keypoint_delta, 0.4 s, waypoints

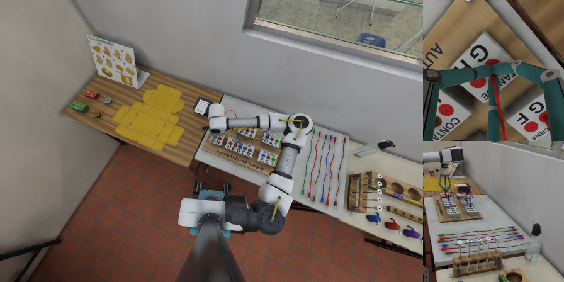R 21 926 400, -1 100 1, 13 -1 99, 3, tips 0 -6 200, 6 0 199, -9 6 200. Base. Camera 1007, 0 93 36, 100 0 0

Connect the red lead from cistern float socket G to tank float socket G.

R501501500501501504499501495t500503500i496496499m502496499
